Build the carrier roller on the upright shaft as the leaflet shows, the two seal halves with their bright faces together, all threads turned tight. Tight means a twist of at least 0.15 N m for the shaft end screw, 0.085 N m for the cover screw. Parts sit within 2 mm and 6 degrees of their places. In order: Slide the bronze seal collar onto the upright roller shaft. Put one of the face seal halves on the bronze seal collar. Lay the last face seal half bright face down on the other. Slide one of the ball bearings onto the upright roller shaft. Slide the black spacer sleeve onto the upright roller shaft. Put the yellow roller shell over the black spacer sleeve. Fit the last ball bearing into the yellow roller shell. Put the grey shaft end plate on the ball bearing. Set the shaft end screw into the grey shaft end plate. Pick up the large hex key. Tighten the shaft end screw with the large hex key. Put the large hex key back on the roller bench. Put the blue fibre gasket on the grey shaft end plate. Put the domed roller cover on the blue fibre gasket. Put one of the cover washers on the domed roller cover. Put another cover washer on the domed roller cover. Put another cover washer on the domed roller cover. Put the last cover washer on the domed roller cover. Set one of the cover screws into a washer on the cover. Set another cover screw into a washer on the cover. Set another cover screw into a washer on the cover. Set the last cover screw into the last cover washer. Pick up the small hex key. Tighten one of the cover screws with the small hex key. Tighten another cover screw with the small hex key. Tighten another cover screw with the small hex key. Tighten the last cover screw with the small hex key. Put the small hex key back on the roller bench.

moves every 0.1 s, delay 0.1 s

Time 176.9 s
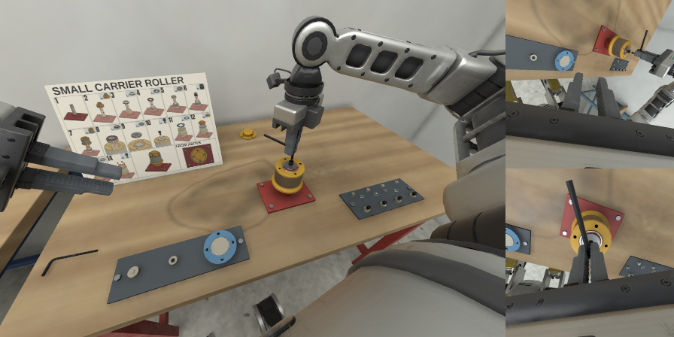C543 R526561335500600500549500587005e596519320 L453542294563571532563429532022e380518217

R499500496500441500500
R500500496500441500500
R501500496500440500500
R502500496500440500500e500500499
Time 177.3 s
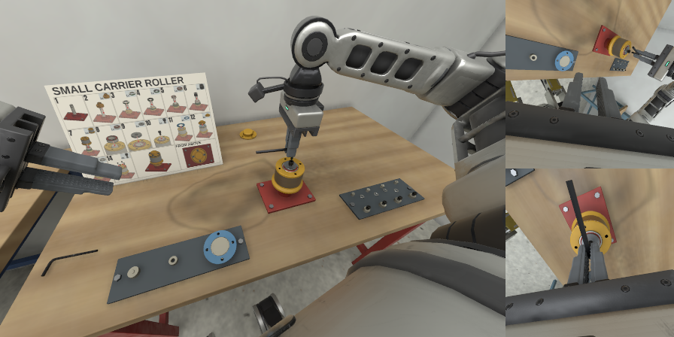C543 R526561333500600500464500593005e595520320 L453542294563571532563429532022e380518217

R503500497500441500500e502499498
R503500498500441500500
R503500498500440500500
R504500499500440500500
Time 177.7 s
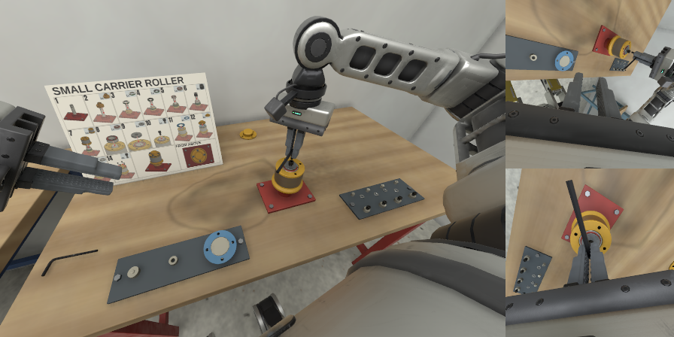C543 R527561332500600500405500531005e596520320 L453542294563571532563429532022e380518217

R504500500500441500500
R504500501500441500500e502501498
R504500502500440500500e504499497
R503500502500440500500e502499498
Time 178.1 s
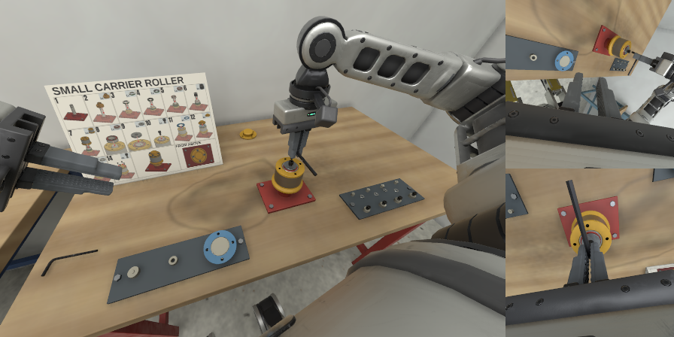C543 R529561332500600500416500446005e598521319 L453542294563571532563429532022e380518217

R502500502500445500500
R501501502500466500500
R501503501
R500505500500500500500
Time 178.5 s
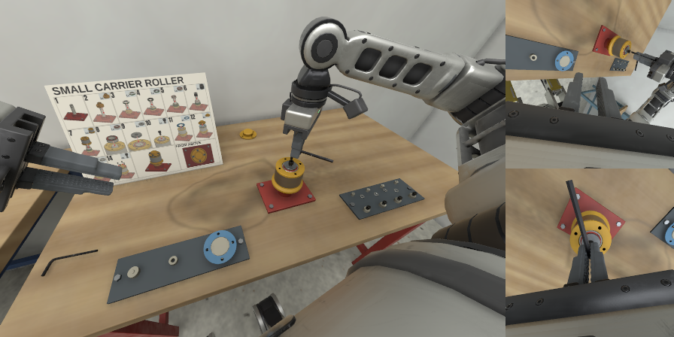C543 R529561333500600500453500411005e598522319 L453542294563571532563429532022e380518217

R500506499500504500500
R500504499500514500500
R499502499500521500500
R499502500500516500500
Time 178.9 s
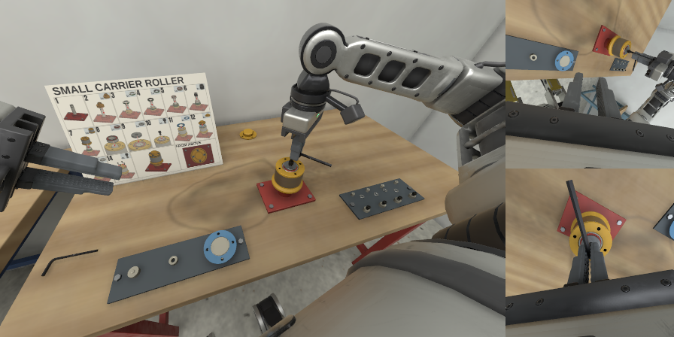C543 R529563332500600501439500421005e599522319 L453542294563571532563429532022e380518217

hold
hold
R499502499500525500500
R497502498500550500500
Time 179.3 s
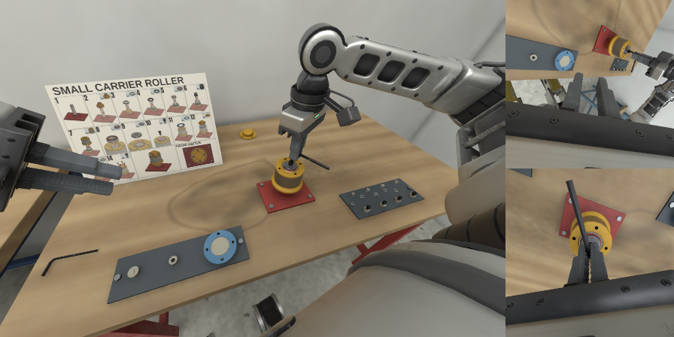C543 R529562332500600501425500434005e598522319 L453542294563571532563429532022e380518217

R496502499499561500500e496495502
R496502500499561500500
R496502501500561499500
R496502501500561499500
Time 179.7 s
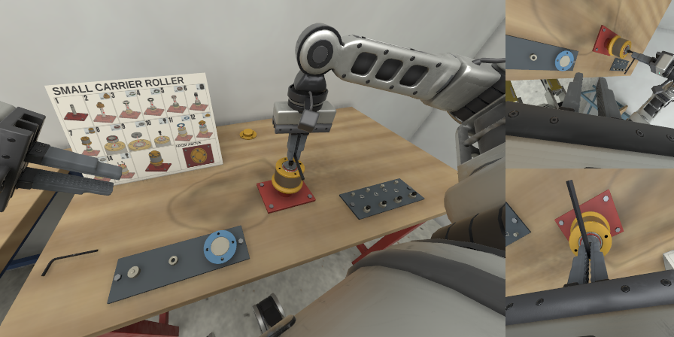C543 R527562332500600500401500516005e597521320 L453542294563571532563429532022e380518217

R497502502500562500500
R497502503500562500500
R498502504500561500500e498497501
R498502504500561499500e499496501
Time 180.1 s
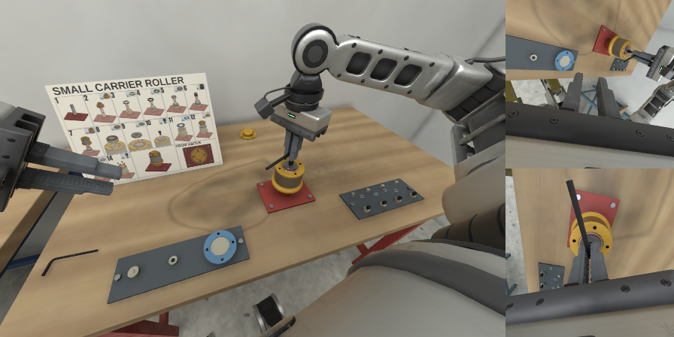C543 R526563333500600500451500587005e596521320 L453542294563571532563429532022e380518217

R499502504500562500500e500498500
R500502504500562500500e500499500
R501502504500561500500e501498499
R501501504500560500500
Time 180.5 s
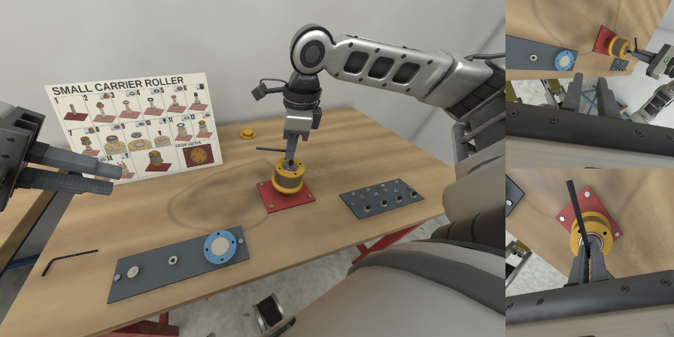C543 R526563334500600500539500592005e596520320 L453542294563571532563429532022e380518217

R502501503500560500500
R503500503500561500500
R503500502500561500500
R503500501500561500500e503496497
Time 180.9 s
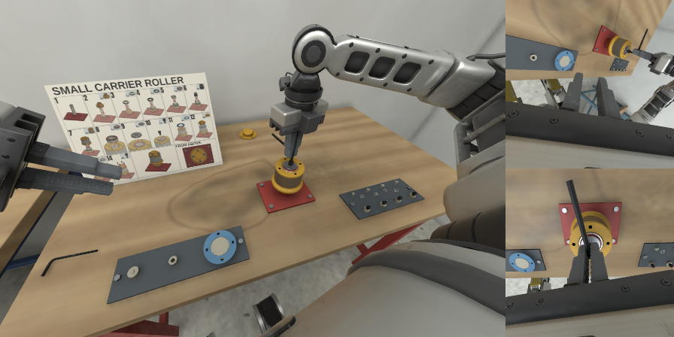C543 R527563335500600500596500527005e597520320 L453542294563571532563429532022e380518217

R503500500501560500500
R503500499501560500500
R503500499500561500500
R502500498500558500500
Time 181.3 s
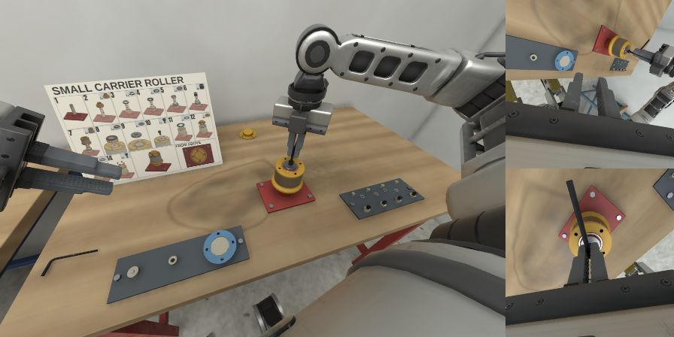C543 R529563335500600500581500442005e598519319 L453542294563571532563429532022e380518217

R501500498500543500500
R500499499501525501500
R499495500501511501500
R499492501500498500500
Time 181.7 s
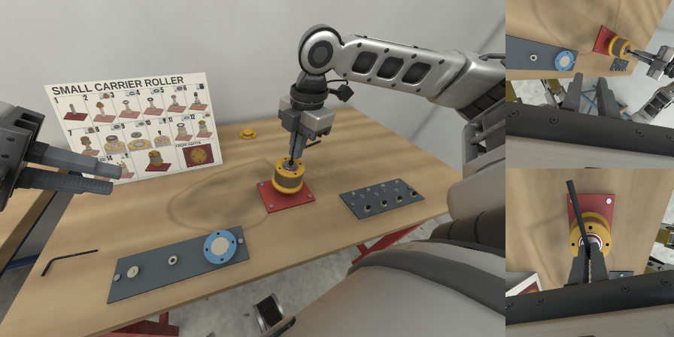C543 R529562334500600500549500413005e599519318 L453542294563571532563429532022e380518217

R498493502500475500500e498495501
R498497502500453500500
R497500502500442500500
R496500502500440500500
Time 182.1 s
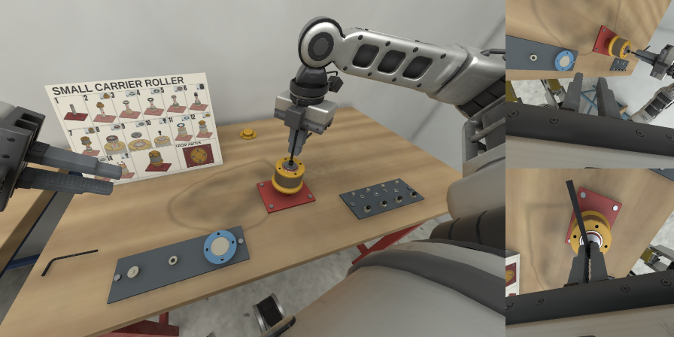C543 R528561335500600500589500454005e598518319 L453542294563571532563429532022e380518217

R496500501500441500500
R496500500500441500500e498500502
R496500499499440500500e497497502
R496500498500440500500
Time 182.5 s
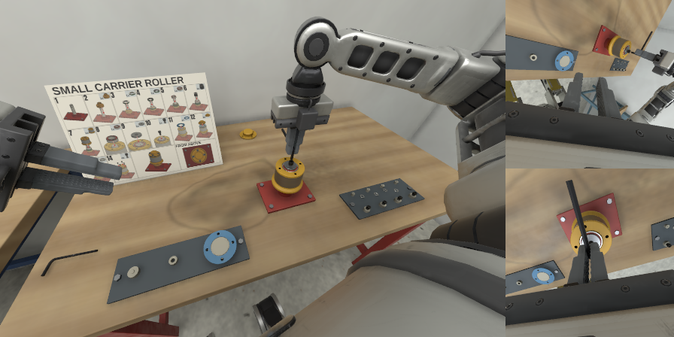C543 R527561335500600500592500539005e596518320 L453542294563571532563429532022e380518217

R497500497500441500500
R498500497500441500500
R499500497500440500500
R499500496500440500500
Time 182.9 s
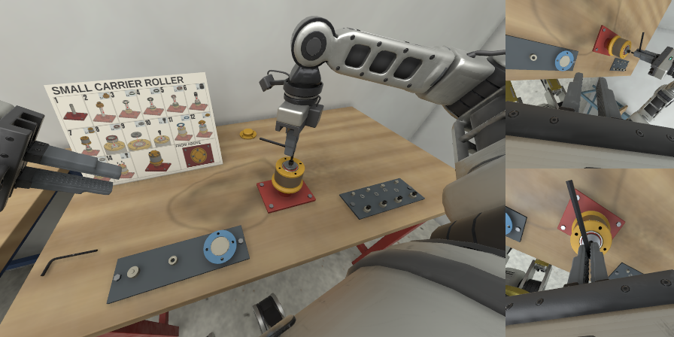C543 R526561334500600500528500596005e595520321 L453542294563571532563429532022e380518217

R500500496500441500500e500500500
R501500496500441500500e501498499
R502500496500440500500
R502500497500440500500
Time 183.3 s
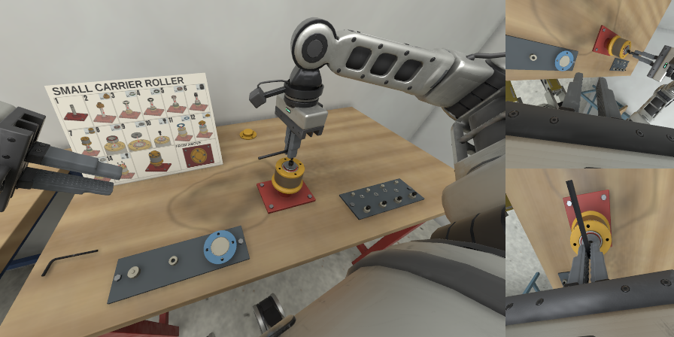C543 R526561332500600500444500583005e596520320 L453542294563571532563429532022e380518217

R503500498500441500500
R504500498500441500500
R504500499500440500500e504500497
R504500500500440500500e503498497
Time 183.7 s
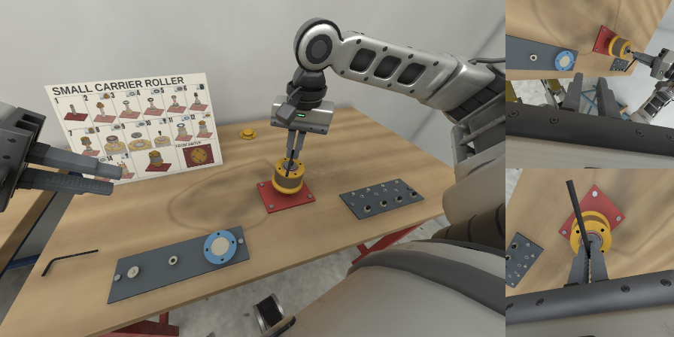C543 R528561332500600500400500510005e597521320 L453542294563571532563429532022e380518217

R504500501500441500500
R503500501499441500500
R503500502499440500500
R502500503500444500500
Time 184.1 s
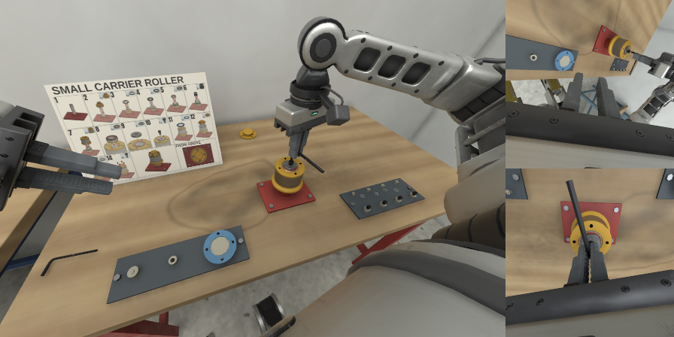C543 R529561332500600500429500429005e598522319 L453542294563571532563429532022e380518217

R502501502500466500500
R501503501
R500505500500500500500
R499506499500504500500
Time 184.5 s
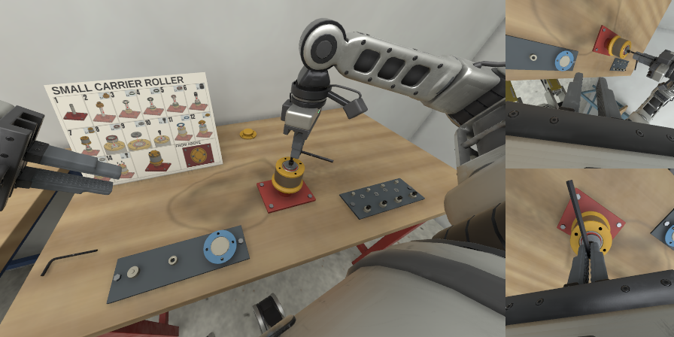C543 R529562333500600500453500412005e598523319 L453542294563571532563429532022e380518217

R499504499500514500500
R499502499500521500500
R500502499500516500500
R500502500
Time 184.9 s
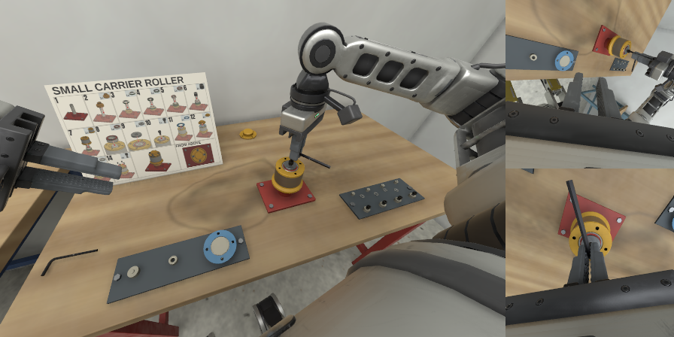C543 R529562332500600500435500424005e598523319 L453542294563571532563429532022e380518217

hold
hold
R499502499500525500500e499497500
R497502499500550500500
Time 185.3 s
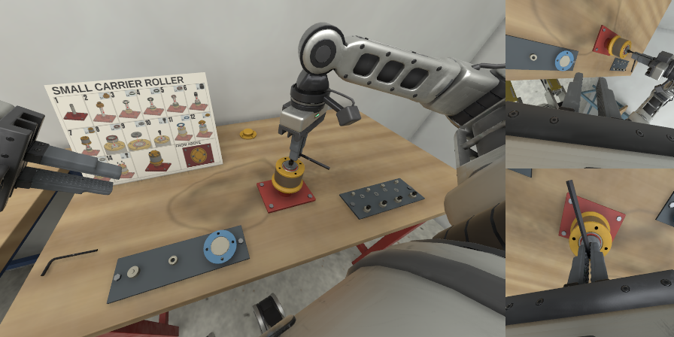C543 R529562332500600500425500434005e598523319 L453542294563571532563429532022e380518217

R496502499500560500500
R496502499500561500500
R496503500500562500500e496496502
R496503501500562500500e497496502
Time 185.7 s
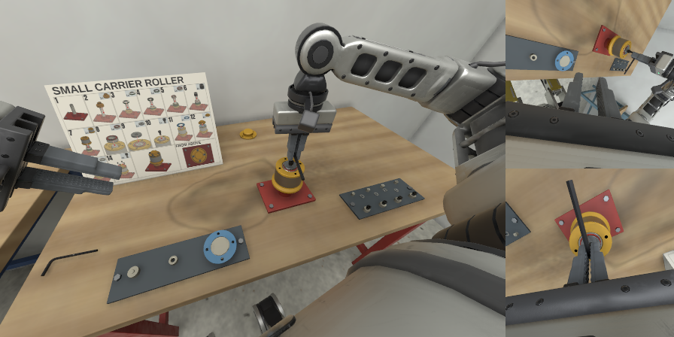C543 R527562332500600500401500516005e597522320 L453542294563571532563429532022e380518217

R496503503499561500500e498498502
R497503503499561500500e497499502
R497502504500562500500
R498502505500562500500
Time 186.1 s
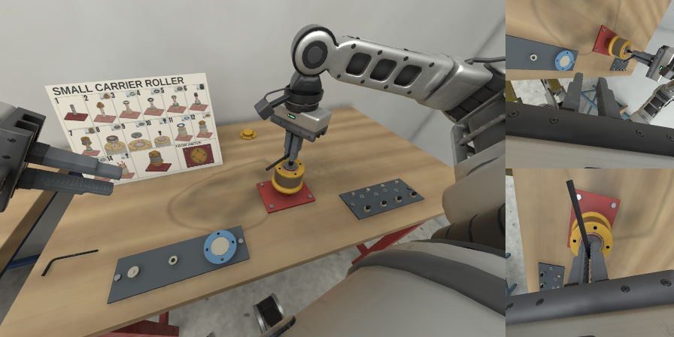C543 R526563333500600500451500587005e596521320 L453542294563571532563429532022e380518217

R499502505500561500500
R500502505501561500500e499498500
R501502504501561499500e502496499
R501502504500562500500
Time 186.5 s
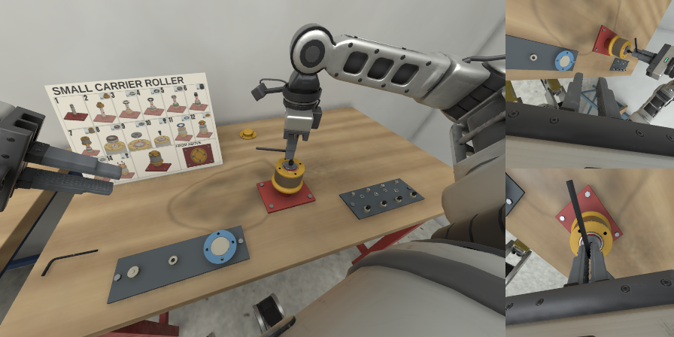C543 R526563334500600500538500593005e596520321 L453542294563571532563429532022e380518217

R502502504500562500500
R503502503500561500500
R503502502500561500500
R503502501500562500500e504498497
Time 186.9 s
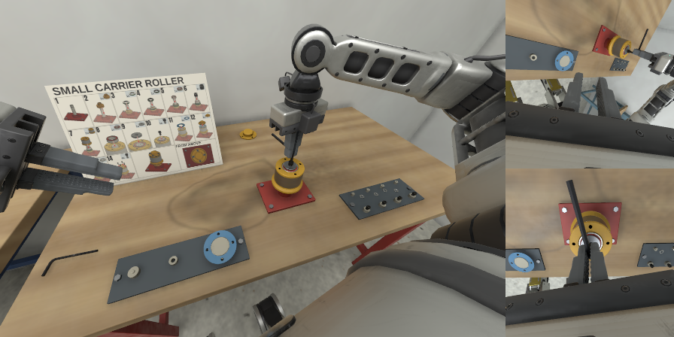C543 R527563336500600500596500528005e596521320 L453542294563571532563429532022e380518217

R503502500501562500500
R503502499501561500500
R503502499500561501500
R502502498500558501500
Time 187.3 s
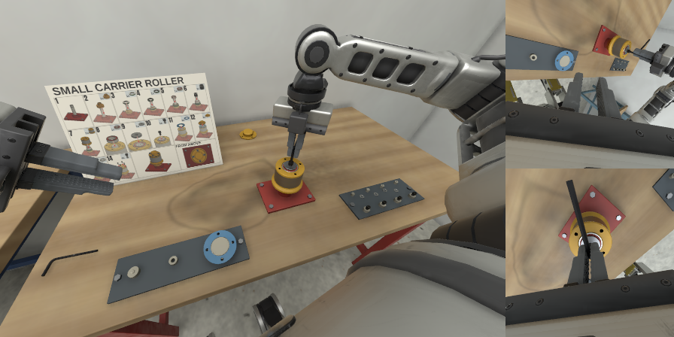C543 R529563335500600500582500443005e598520319 L453542294563571532563429532022e380518217

R501501498500544500500e502497498
R500499499500526500500
R499495500500512500500
R499492501501499501500
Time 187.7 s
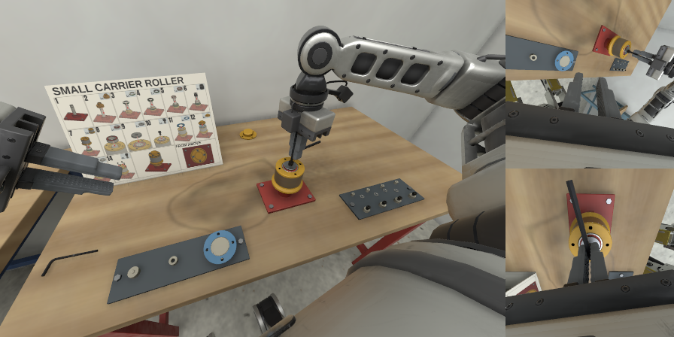C544 R529563334500600500549499413005e598519318 L453542294563571532563429532022e380518217

R498493502501475501500
R498497502500453500500
R497500502499443500500
R496501501500441500500e495500503
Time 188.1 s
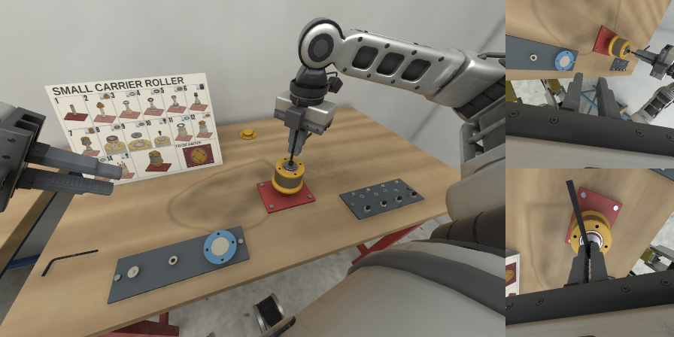C543 R528561335500600500589500453005e598520319 L453542294563571532563429532022e380518217

R496500501500440500500e495498503
R496499500500440500500e496500503
R496500499500441500500e498500502
R497500498500441500500
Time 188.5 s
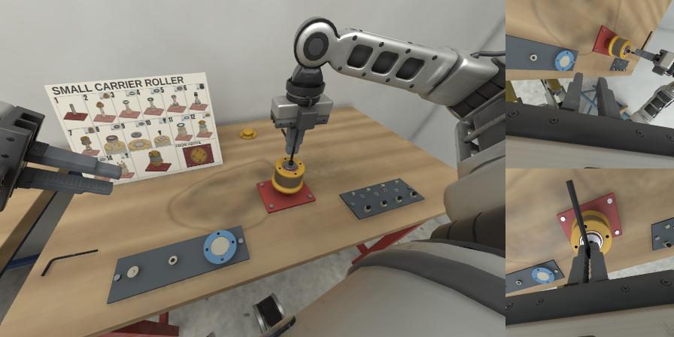C543 R527561335500600500592500539005e596519320 L453542294563571532563429532022e380518217

R497500498500440500500
R497500497500440500500
R499500496500440500500
R499500496500441500500e501500500
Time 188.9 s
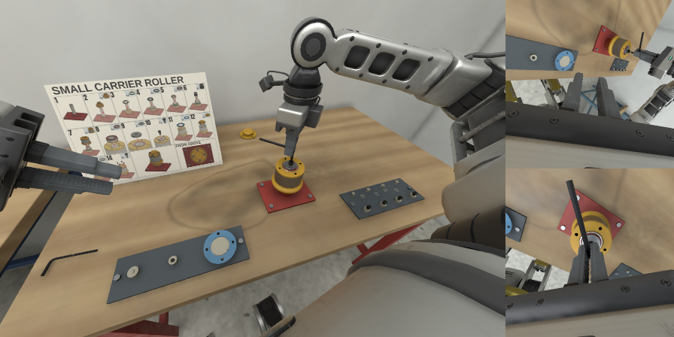C543 R526561334500600500528500596005e595520321 L453542294563571532563429532022e380518217

R500500496500441500500e500500500
R501500496500440500500e501499499
R502500497500440500500
R502500497500441500500
